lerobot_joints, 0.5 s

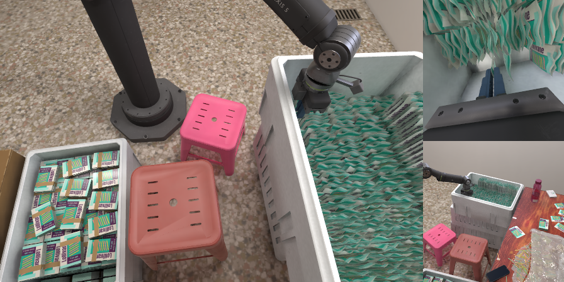R joints -5 89 27 0 65 141, 785 66 641, 0 0 -100, 69 -72 0, 5. Camera 849 -395 1193, -31 36 -88, 75 66 0
{"j1.pos": -5.0, "j2.pos": 88.5, "j3.pos": 26.6, "j4.pos": -0.3, "j5.pos": 65.1, "j6.pos": 141.2, "grip.pos": 5}

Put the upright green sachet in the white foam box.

{"j1.pos": -5.0, "j2.pos": 92.2, "j3.pos": 23.5, "j4.pos": -0.3, "j5.pos": 64.3, "j6.pos": 141.2, "grip.pos": 5}
